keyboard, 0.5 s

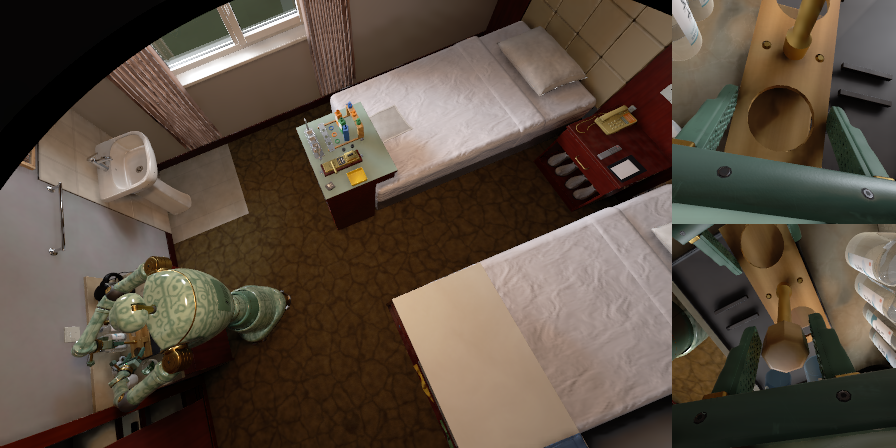R -1457 1598 -154, -1 100 -1, -99 -1 -15, 44. L -1434 1729 -212, -27 71 65, 92 0 39, 79. Base. Camera 1810, -11 94 31, 99 11 0

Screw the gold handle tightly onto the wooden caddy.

R> f1 e20 x19 L> x11
